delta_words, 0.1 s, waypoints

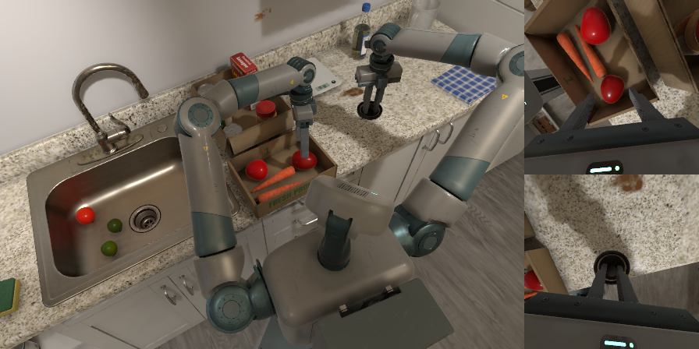R 300 836 866, 0 100 0, 100 0 9, 22. L 62 868 744, 2 98 -21, -10 21 97, 82. Base. Camera 1113, -7 81 59, 100 8 0

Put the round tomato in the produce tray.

R right 0 tipaway 0 close 22 L left 10 up 48 away 5 tipaway 0 B500500500
